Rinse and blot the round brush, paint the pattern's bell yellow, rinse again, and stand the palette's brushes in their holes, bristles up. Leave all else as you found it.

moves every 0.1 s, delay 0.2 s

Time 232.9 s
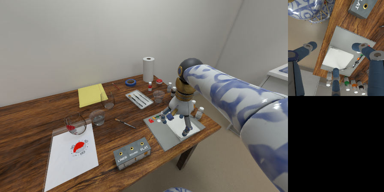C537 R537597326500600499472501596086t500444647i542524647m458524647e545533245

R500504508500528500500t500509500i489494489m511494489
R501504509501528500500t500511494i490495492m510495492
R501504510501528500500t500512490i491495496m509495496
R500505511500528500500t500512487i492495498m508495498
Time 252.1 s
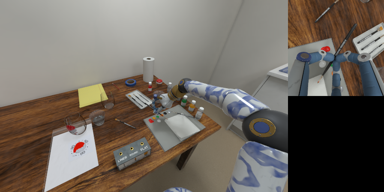C537 R519622371443581514527502596004t500487633i507504633m493505633e574553285

hold
hold
hold
R500501500
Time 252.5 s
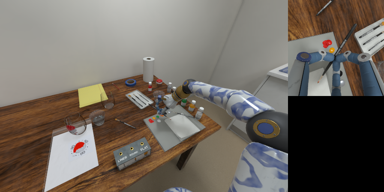C537 R523623371444581514527502596004t500487633i507504633m493505633e576553284

R500503500
R500506500
R501507500500500501500
R501506500
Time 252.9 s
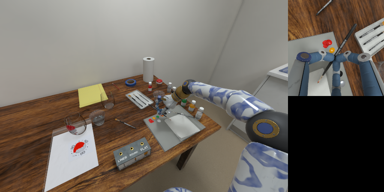C537 R523624371444581514527502596004t500487633i507504633m493505633e576553284

R500505500
R500504500
R500502500
hold
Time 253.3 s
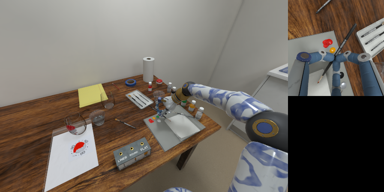C537 R523626371443581514527502596004t500487633i507504633m493505633e577554285

hold
hold
hold
Rt500504498i496497496m504496497
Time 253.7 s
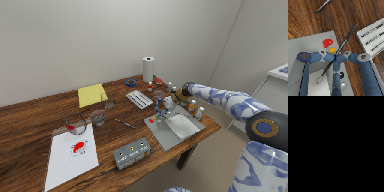C537 R523627371443581514527502596003t500487632i506505633m494505633e577554285

hold
hold
hold
hold
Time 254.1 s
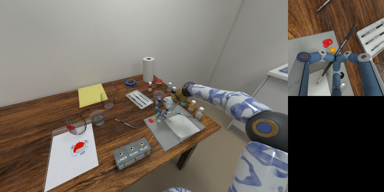C537 R523627371443581514527502596003t500487632i507505633m494505633e577554285

hold
hold
R500497500
R500494500
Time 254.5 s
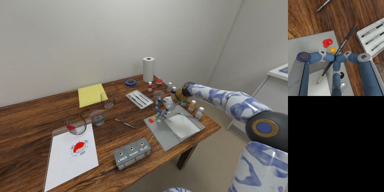C537 R523627371443581514527502596003t500487632i507505633m494505633e577554285

R500486499
R498479500
R490475502501499502500
R480476505502497505500
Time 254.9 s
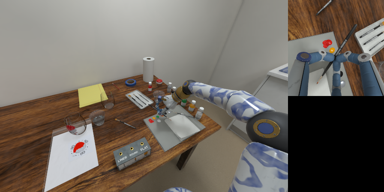C537 R523622371443581514527502596003t500487632i507505633m494505633e576553284

R468485508502496506500
R459496510502495506500
R456507509502496505500
R460514507501497504500
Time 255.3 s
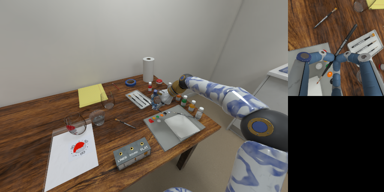C537 R513614373437577513523502597003t500487632i507505633m494505633e573553286

R471516504500498502500
R483513502500499501500
R493506500
R498502500
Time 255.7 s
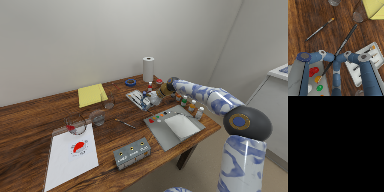C537 R498619376434574511519502598003t500487632i507505633m494505633e569558294

hold
hold
R500502500
R500505500500499500500
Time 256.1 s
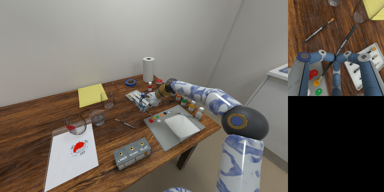C537 R496621376433574511518502598003t500487632i507505633m494505633e568559295

R500507500
R500507500
R500505499
R501503500
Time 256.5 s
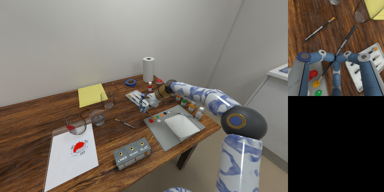C537 R496623376433574511518502598003t500487632i507505633m494505633e569560296

R500501501
R499500502
R499500500
R499500498
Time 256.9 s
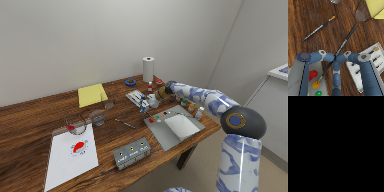C537 R496625376433574511517502598003t500487632i507505633m494505633e569560296

R501500497501500500500
R502500498
R503499500
R502499502
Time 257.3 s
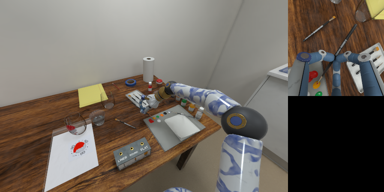C537 R496625376433574511517501598003t500487632i507505633m494505633e569560296

hold
R498500500
hold
hold
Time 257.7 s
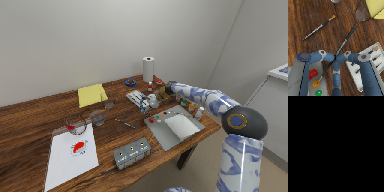C537 R497625376433574511517501598003t500487632i507505633m494505633e569560296

hold
R500495500500500499500
R501489501
R502479502500499496500
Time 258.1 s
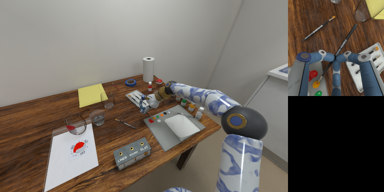C537 R496624376433574511517501598003t500487632i507505633m494505633e569560296

R504473504501498493500
R504475504501498493500
R504483504500499494500
R502491502
